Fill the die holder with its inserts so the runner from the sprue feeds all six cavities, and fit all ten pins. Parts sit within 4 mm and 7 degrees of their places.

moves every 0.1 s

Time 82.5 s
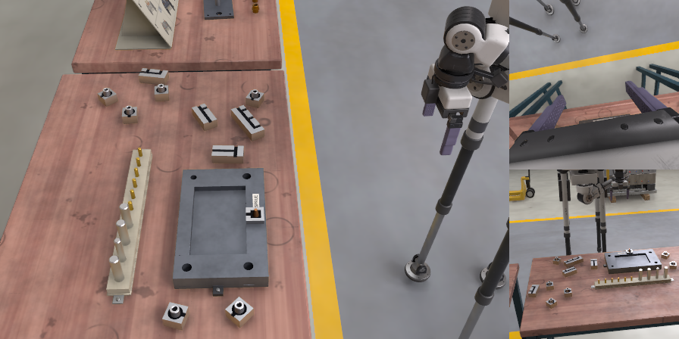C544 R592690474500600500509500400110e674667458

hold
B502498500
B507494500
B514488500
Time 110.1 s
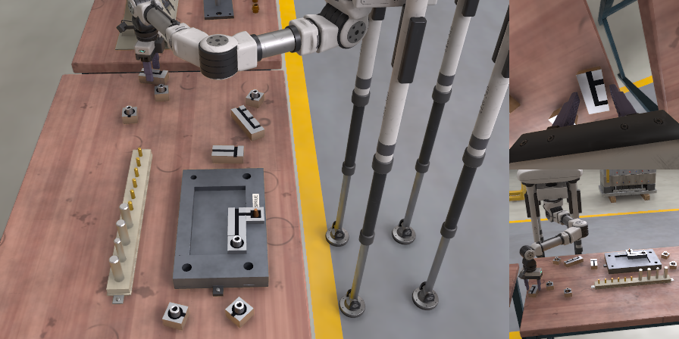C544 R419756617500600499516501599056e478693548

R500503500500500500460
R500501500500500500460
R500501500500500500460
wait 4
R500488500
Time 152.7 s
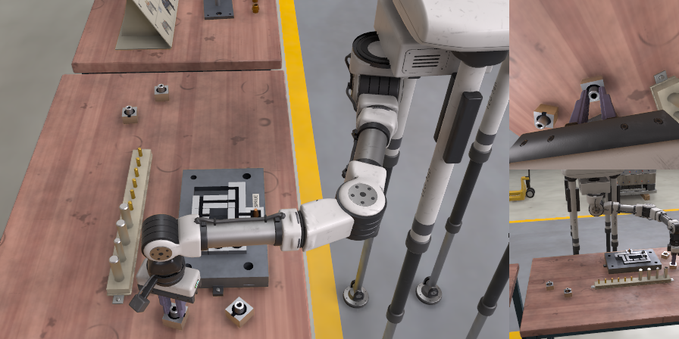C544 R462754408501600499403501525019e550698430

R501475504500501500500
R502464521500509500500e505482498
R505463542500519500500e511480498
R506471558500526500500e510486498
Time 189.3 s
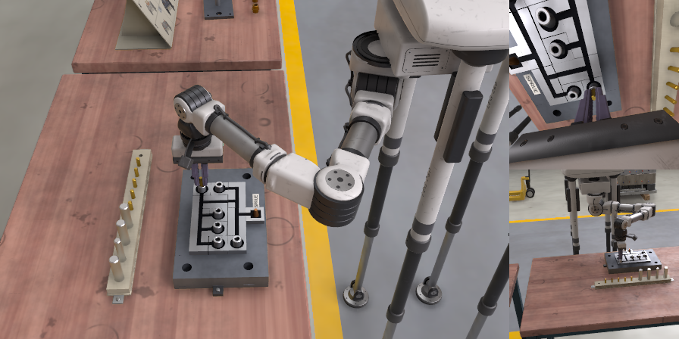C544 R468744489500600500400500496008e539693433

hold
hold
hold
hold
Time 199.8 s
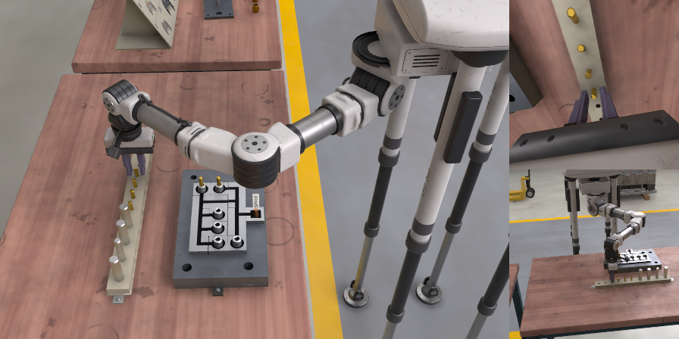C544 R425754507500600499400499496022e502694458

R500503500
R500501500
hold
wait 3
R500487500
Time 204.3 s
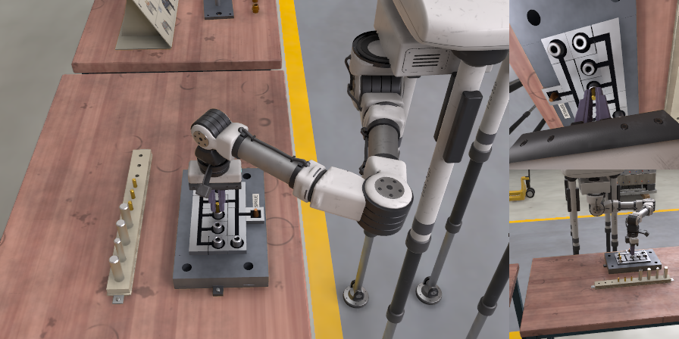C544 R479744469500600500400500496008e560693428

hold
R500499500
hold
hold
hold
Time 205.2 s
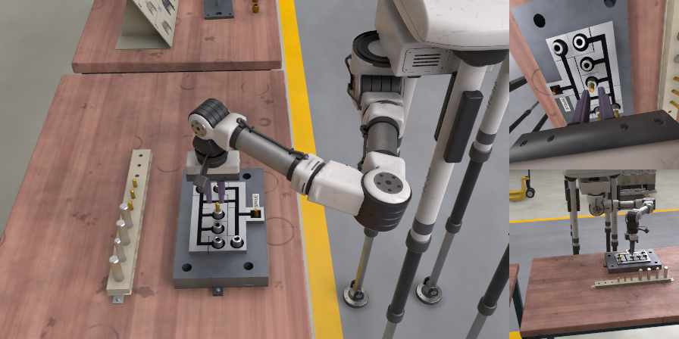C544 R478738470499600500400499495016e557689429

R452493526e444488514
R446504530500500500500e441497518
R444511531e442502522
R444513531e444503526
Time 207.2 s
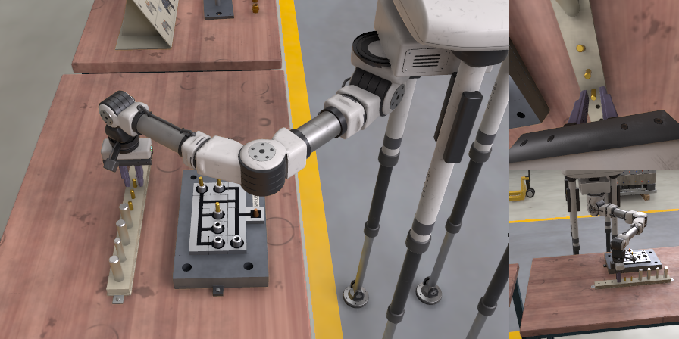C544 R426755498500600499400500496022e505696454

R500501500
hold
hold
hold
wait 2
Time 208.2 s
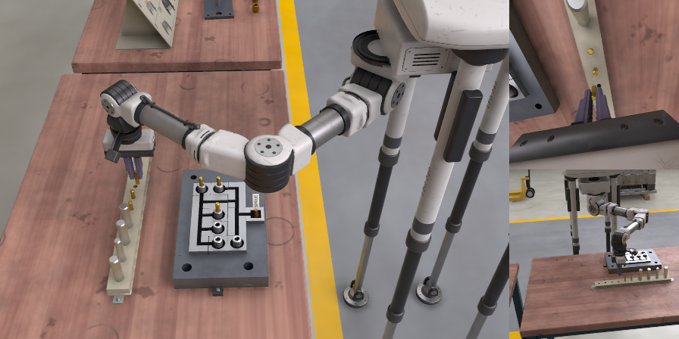C544 R430745494499600499400499496008e508691452

R549478463e547490463
R554484459e554494463
R556487459e559494466
R556487459
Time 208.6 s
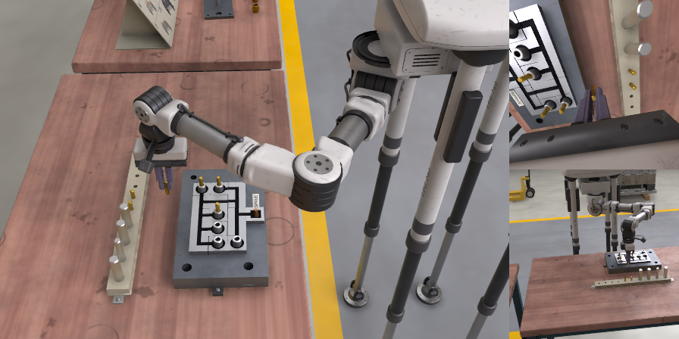C544 R452738479499600499400499495008e529687437

R556487459
R554489460
R549495464e557501486
R542501469e550501491
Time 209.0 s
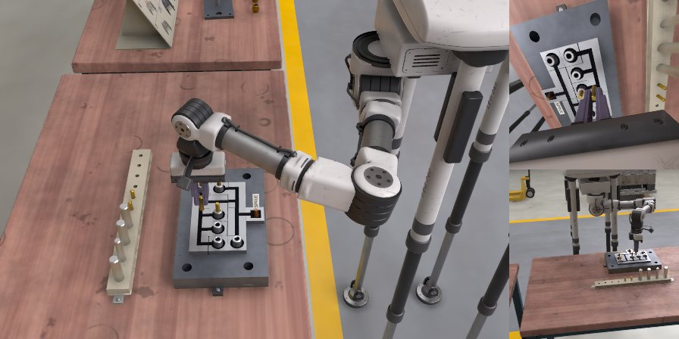C544 R473734463499600500400499495008e554688429

R529507478
R517511487
R507509495
hold
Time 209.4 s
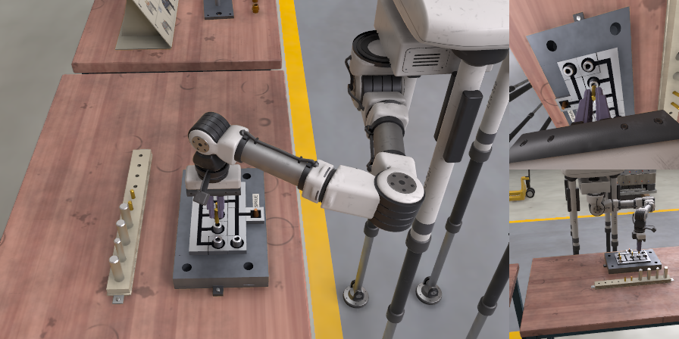C544 R480737459500600500400500496008e565690428

hold
hold
R500503500
R500506500
R500507500
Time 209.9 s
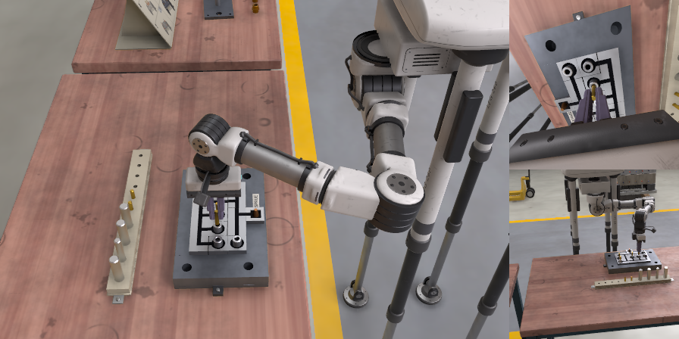C544 R480739459500600500400500495008e565690428

R500507500
R500509500
R500511500
R500514500
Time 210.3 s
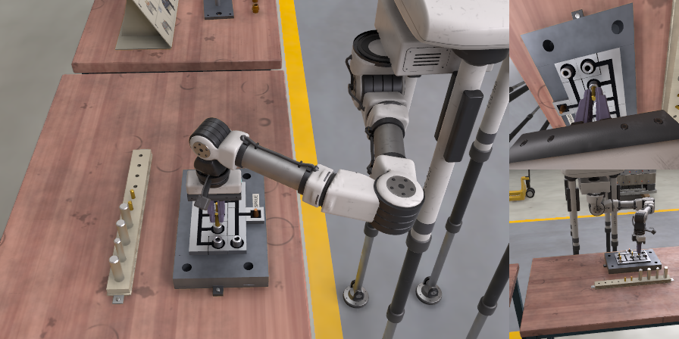C544 R480741459500600500400500496008e565692428

R500516500
R500518500
R499518500
R499514500
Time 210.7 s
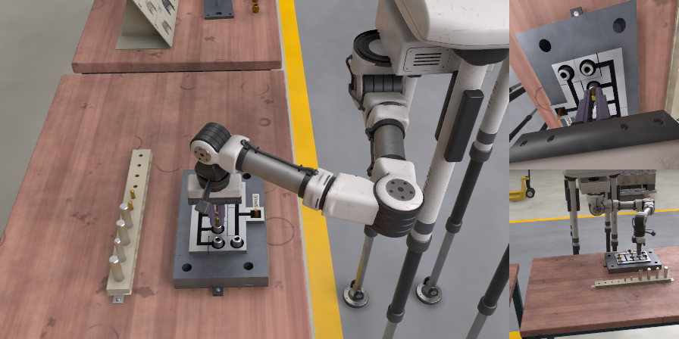C544 R480744459500600500400500496008e565694428

hold
hold
R500507500
R500501500
R500500500
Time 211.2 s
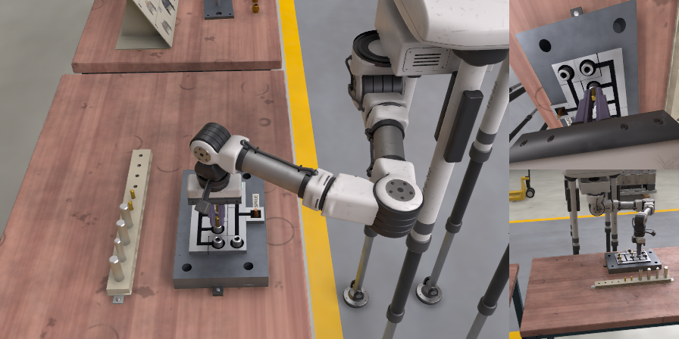C544 R480744459500600500400500496008e565694428

hold
hold
R500499500500500500510
R500499500500500500508
hold
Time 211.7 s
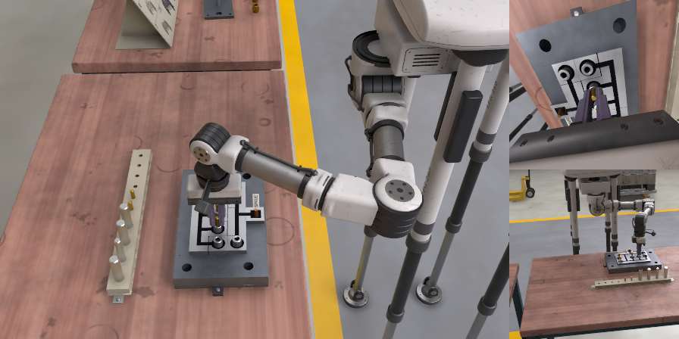C544 R480744459500600500400500496016e565694428

hold
hold
hold
hold
hold
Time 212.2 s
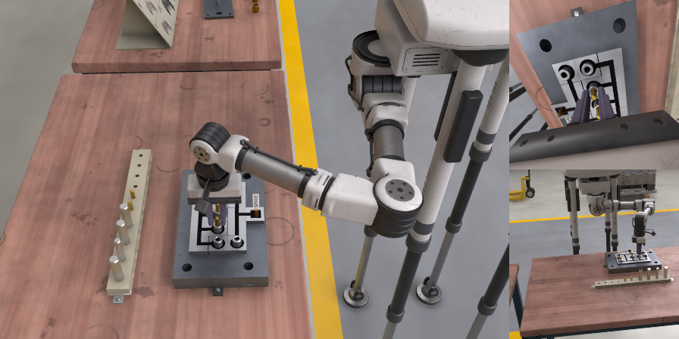C544 R480744459500600500400500496016e565694428

R500488500
R497477502
R482474510
R465481520500500500506e458485506
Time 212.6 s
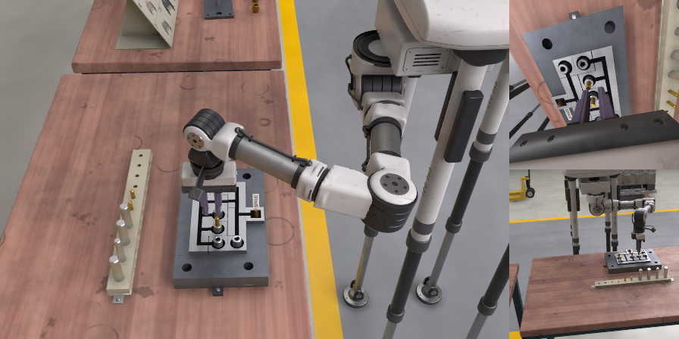C544 R475735461500600500400500495016e561690428

R451493528e446488510
R446504531
R444510532
R444513532
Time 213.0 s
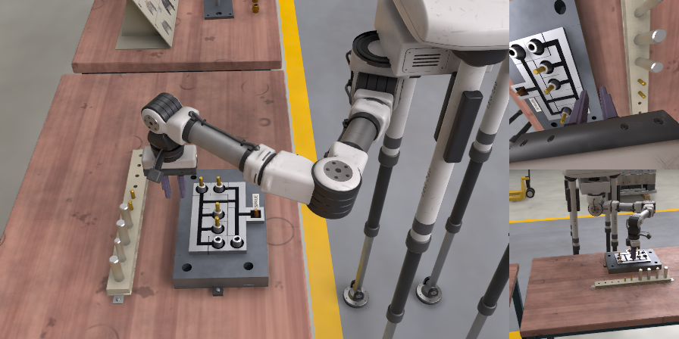C544 R453737473501600500400501495022e537688434

R445514532e445502527
R446514531e450502529
R452514527e456505529
R460515522e465506526
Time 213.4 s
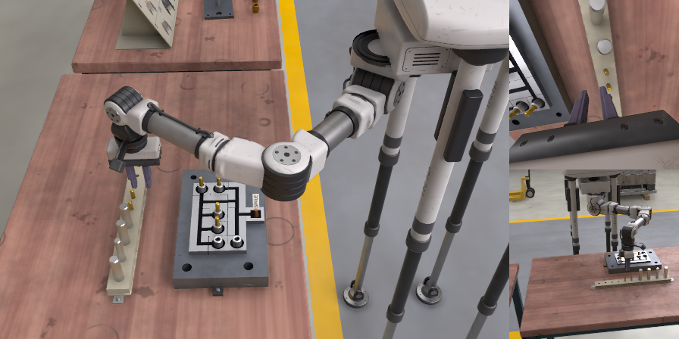C544 R432742485501600499400501496022e516689445

R473516515
R483513508
R492508503
hold
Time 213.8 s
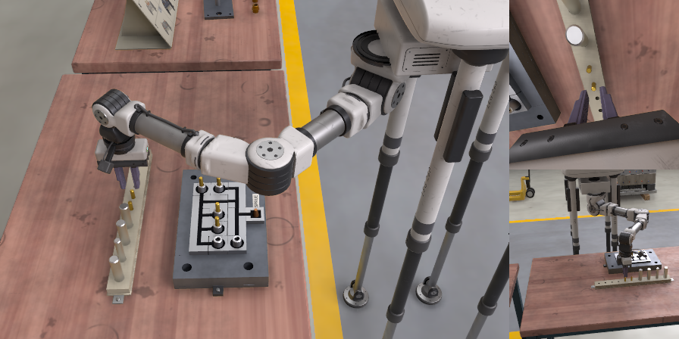C544 R426747488500600499400500496022e508692451

hold
hold
R500511500
R500520500
R500521500
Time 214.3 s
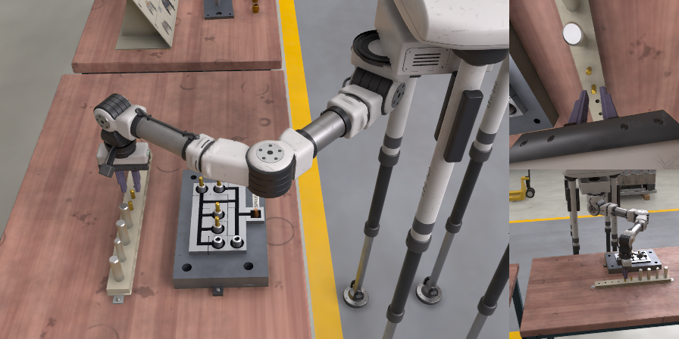C544 R426751488500600499400500496022e509694451

R500514500500500500478
R500507500
R500503500
R500501500
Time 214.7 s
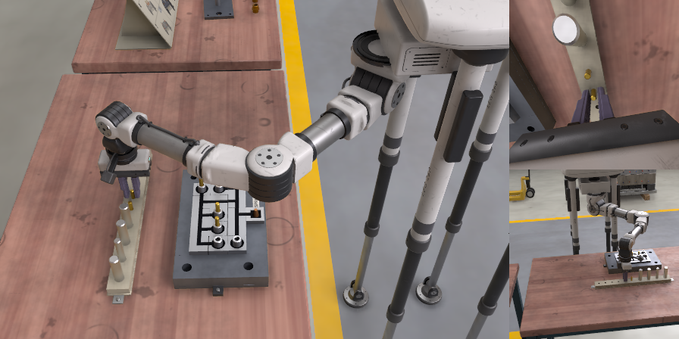C544 R426755488500600499400500496009e509696451

hold
hold
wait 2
R500487500
R503473498
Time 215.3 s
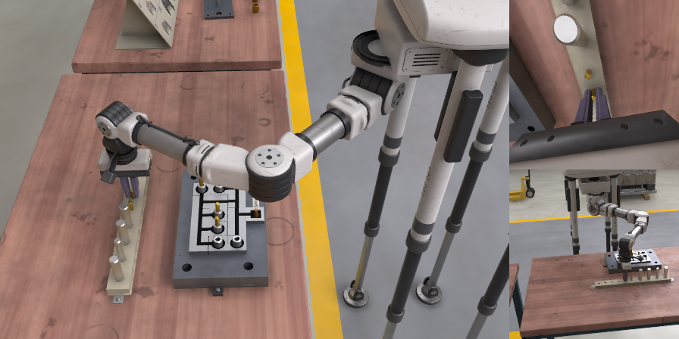C544 R426753488500600499400500496008e509696451

R519465488
R538468476e535484472
R551474468e549487465
R556480465e555492466
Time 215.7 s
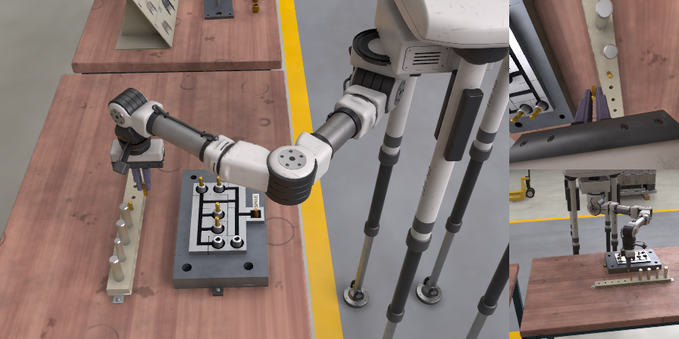C544 R439740480499600499400499495008e521689442

R557484464e558494470
R557483464
R558484464
R558485464e563497483
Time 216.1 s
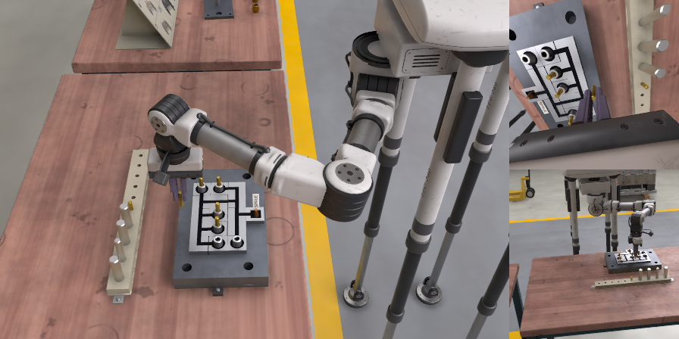C544 R459734468499600499400499495008e545688431

R558489464e568486488
R557493465e568481494
R550502469e560493498
R539511476e547507500
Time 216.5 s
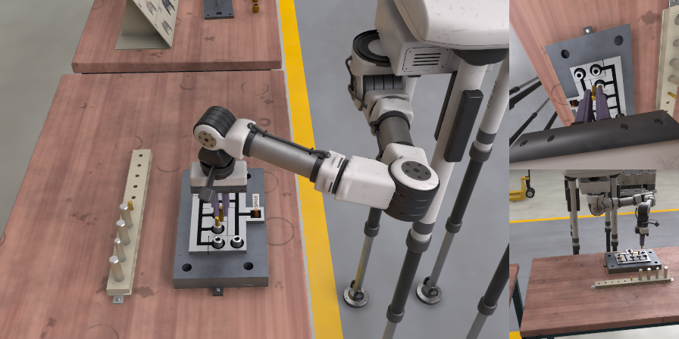C544 R485730452500600500400500495008e572683428

R522519486e528512500
R508519494
R501513500
hold
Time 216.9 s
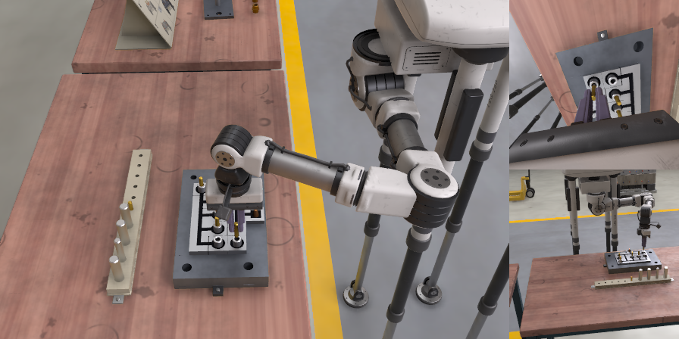C544 R491737449500600500400500496008e579688428

hold
hold
R500503500
R500506500
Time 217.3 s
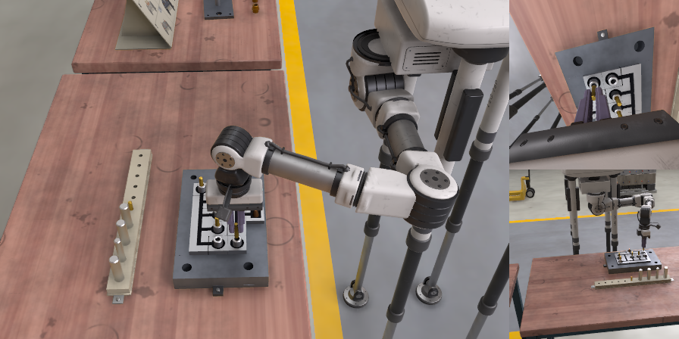C544 R491738449500600500400500495008e579688428

R500507500
R500507500
R500509500
R500511500
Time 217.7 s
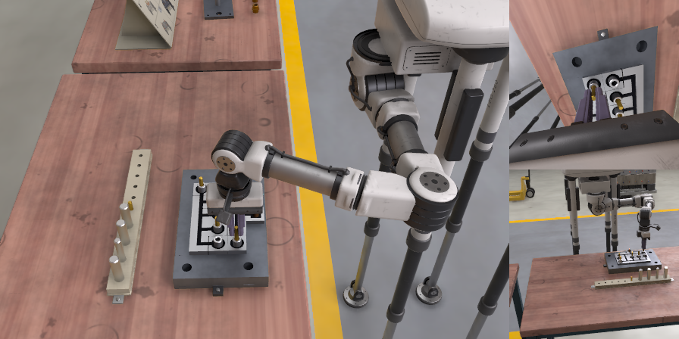C544 R491741449500600499400500495008e579690428

R500514500
R500517500
R500519500
R500519500
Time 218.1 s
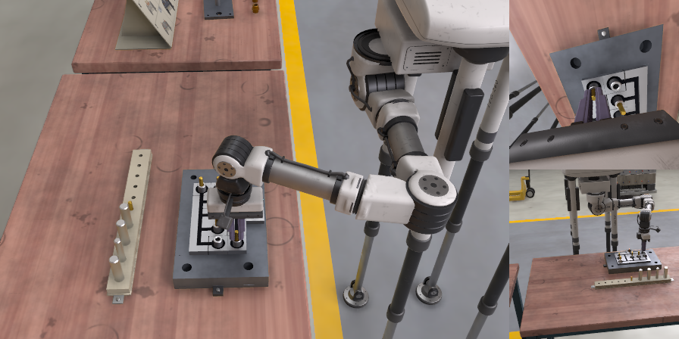C544 R491744449500600499400500495008e579692428

R500515500
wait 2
R500507500
R500502500
R500500500
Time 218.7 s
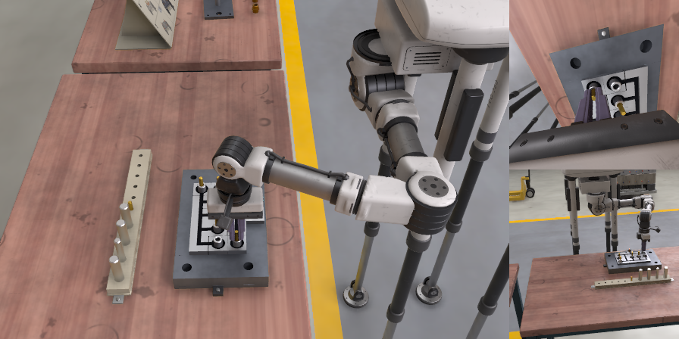C544 R491744449500600500400500495008e579692428

hold
hold
R500501500500500500510
R500501500500500500508
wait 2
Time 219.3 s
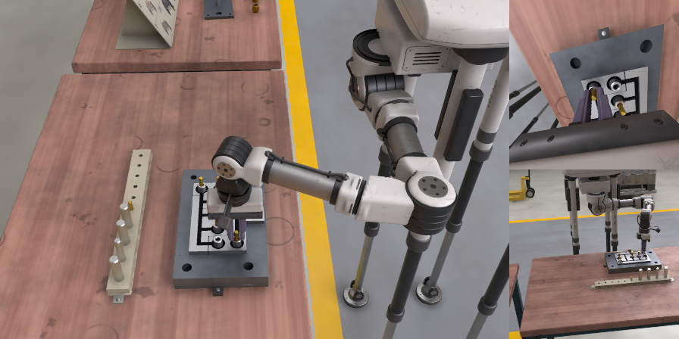C544 R491744449500600500400500495012e579692428

hold
hold
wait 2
R500487500
R497475502
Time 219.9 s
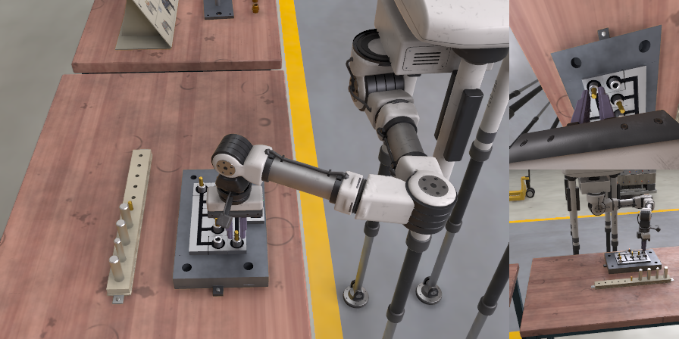C544 R491741449500600500400500495016e579692428

R481471509e477483499
R463477518500500500506e458484499
R448487525e441488502
R442497528e436494506
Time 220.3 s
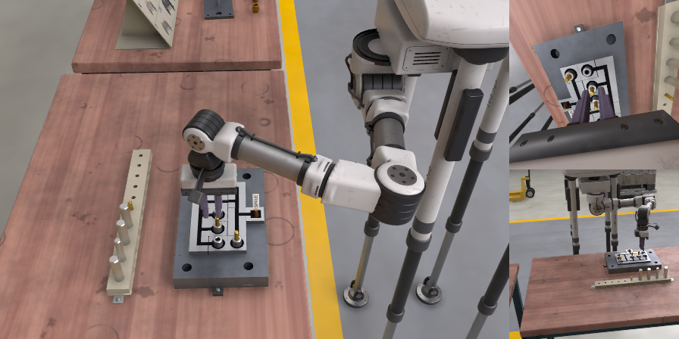C544 R475733456500600500400500495018e564685428

R440502529e435495511
R440504529e438498515
R440505529e438500520
R440505529e441500524
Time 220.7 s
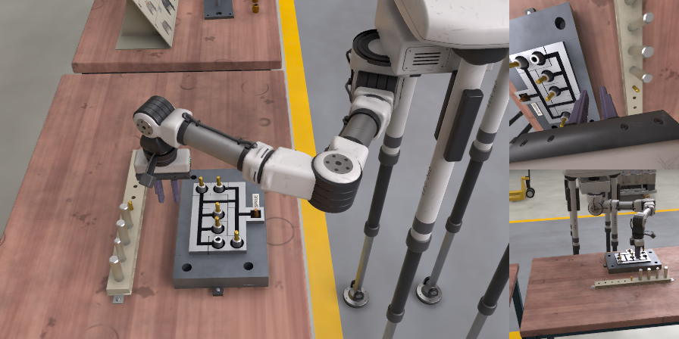C544 R453734466501600500400501495022e537684434

R440506529e442501529
R443509527e447504531
R454518522e459508527
R468525514
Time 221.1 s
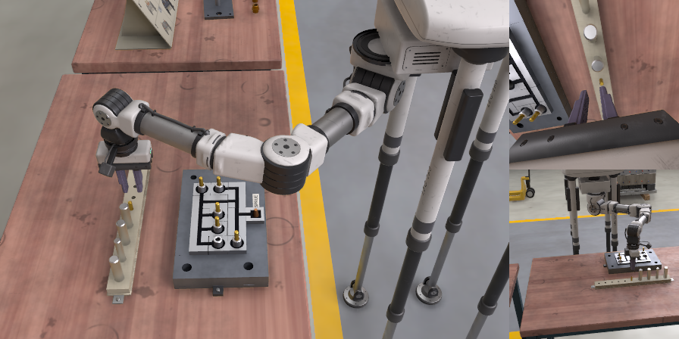C544 R429740478501600499400501495022e515685446

R484526506
R494522502
R499513500
hold
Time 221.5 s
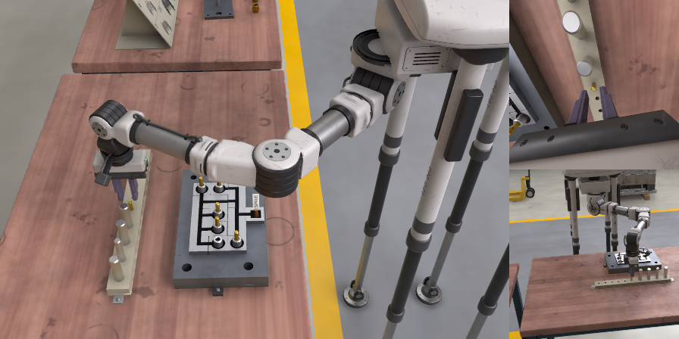C544 R427747479500600499400500495022e512690448

hold
hold
R500510499
R500520499
R500521500
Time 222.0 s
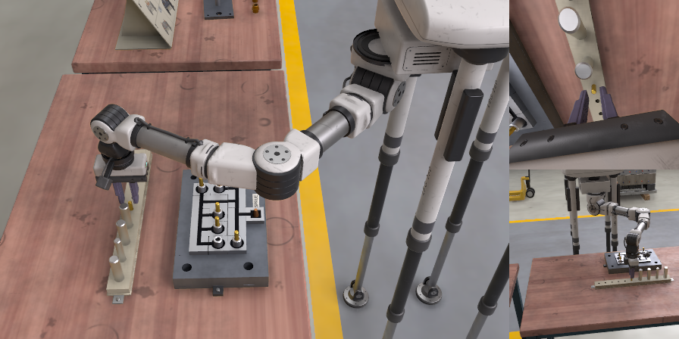C544 R427749479500600499400500495022e512692448

R500514500500500500478
R500507500
hold
R500501500
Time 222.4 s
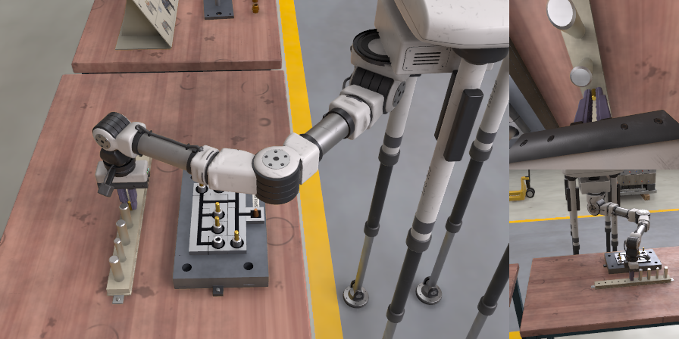C544 R427755479500600499400500496009e512695448

R500501500
hold
hold
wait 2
R500487500
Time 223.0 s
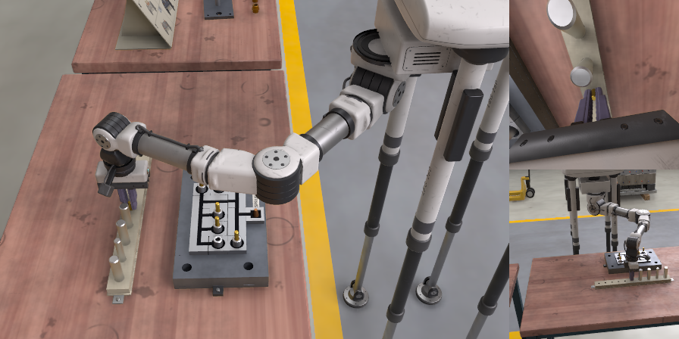C544 R427755479500600499400500496008e512695448

R502472499
R511457494
R523453487e521475485
R539462477e538478475
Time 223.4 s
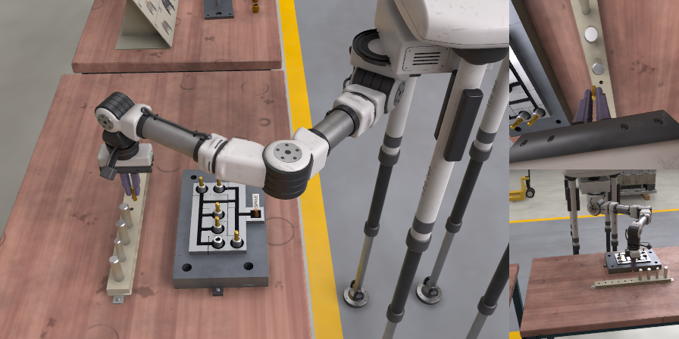C544 R431740477499600499400499495008e516688445

R552476469
R560487465
R561491464e561499473
R562495464e565501477
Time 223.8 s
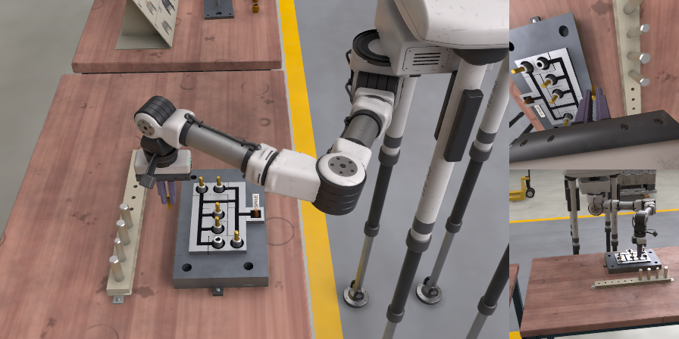C544 R457732462499600499400499495008e539685433

R560498465e566502482
R554505469e559507488
R545510474e550509493
R531515482e534508497
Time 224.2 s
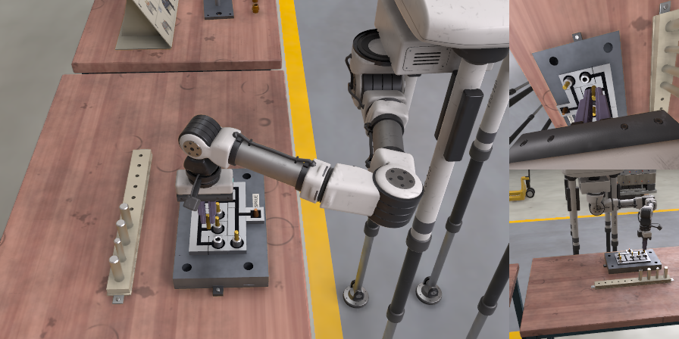C544 R478734450500600500400500495008e563687428

R518515489e520507499
R507510495
hold
hold
hold
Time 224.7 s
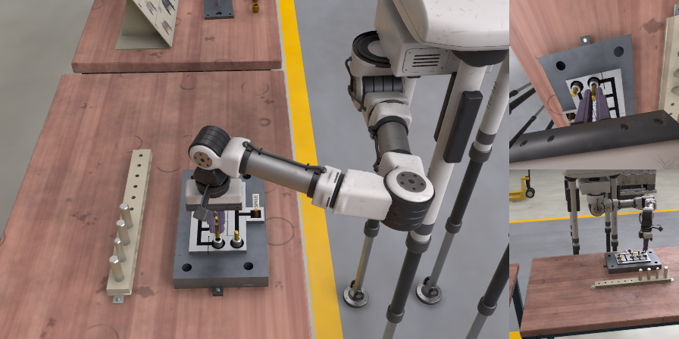C544 R481737448500600500400500495008e569689428

R500503500
R500506500
R500508500
R500508500
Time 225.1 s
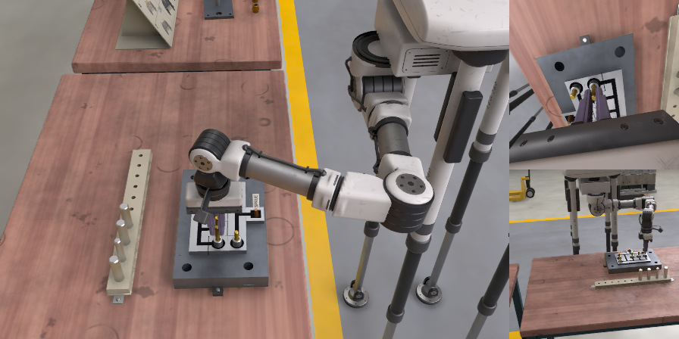C544 R481740448500600500400500495008e569690428

R500509500
R500511500
R500515500
R500517500
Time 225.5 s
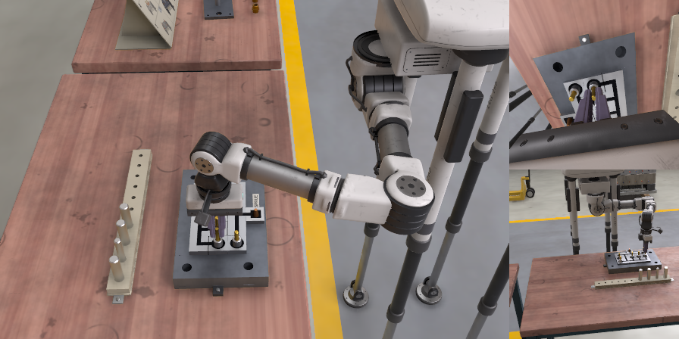C544 R481741448499600499400499495008e569692428

R500520500
R500522500
R500519500
hold
R500514499
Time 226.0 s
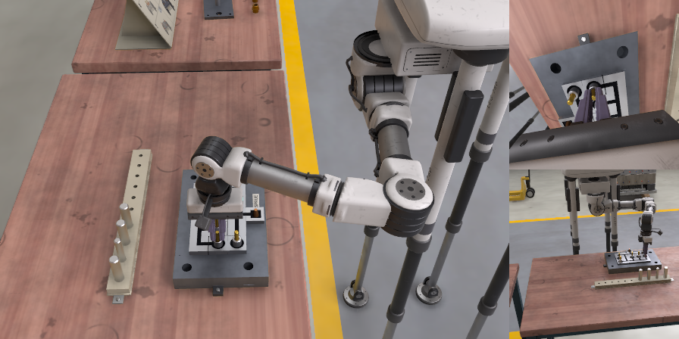C544 R481744448499600499400499495008e569693428

hold
R500513499
R500507500
R500501500
R500500500
hold
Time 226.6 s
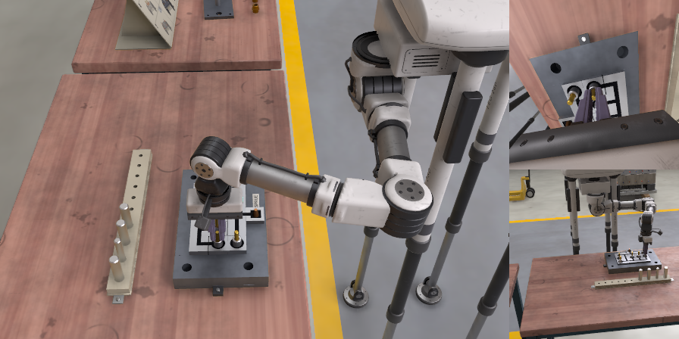C544 R481744448500600500400500495008e569694428

hold
R500501499500500500510
R500501499500500500508
hold
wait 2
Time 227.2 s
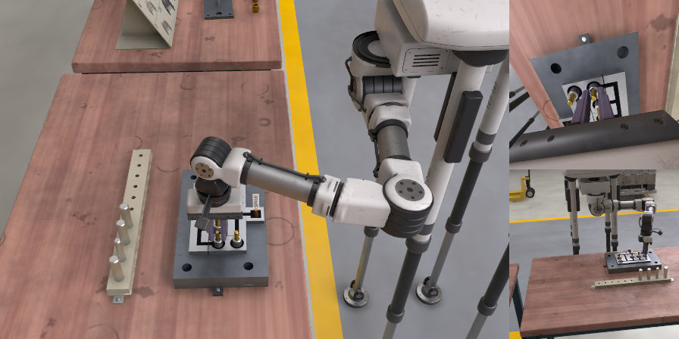C544 R481744448500600500400500495016e569694428

hold
hold
hold
R500487501
R496474502
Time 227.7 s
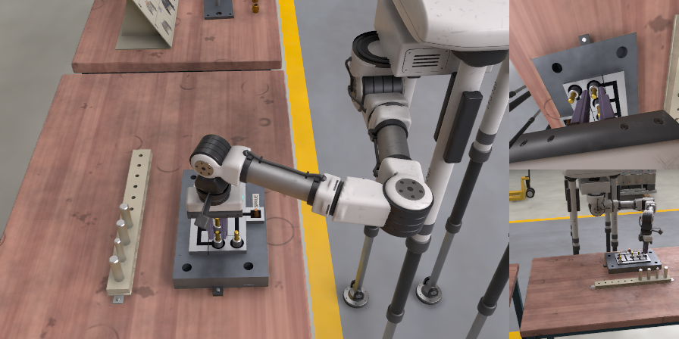C544 R481741448500600499400500495016e569693428

R478470508e474480502
R456475515500500500517
R440485522
R434494524e431493516
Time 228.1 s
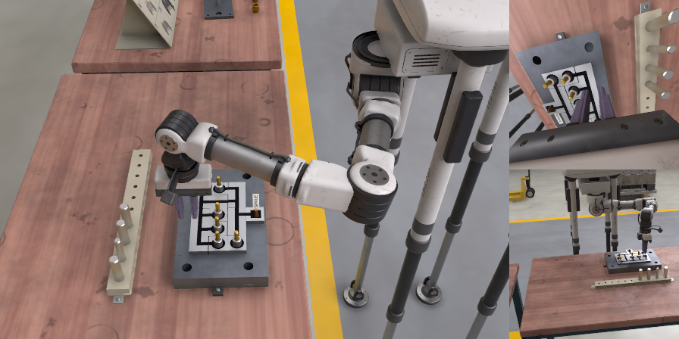C544 R462732454500600500400500495024e552687430

R432499524e431493522
R433500524e436495526
R439504522e442500528
R447508518e453502527
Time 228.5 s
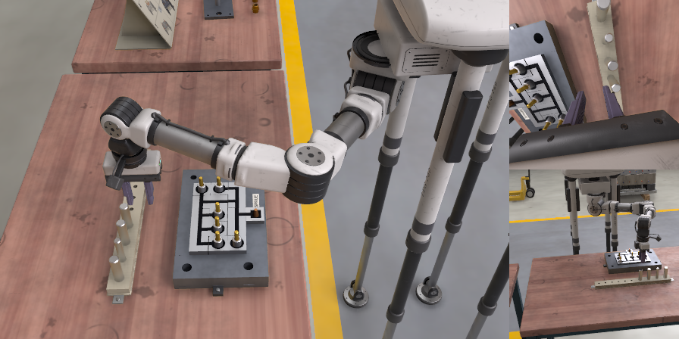C544 R436732463501600499400501495033e525685439

R462511512
R477512507
R490509503
hold
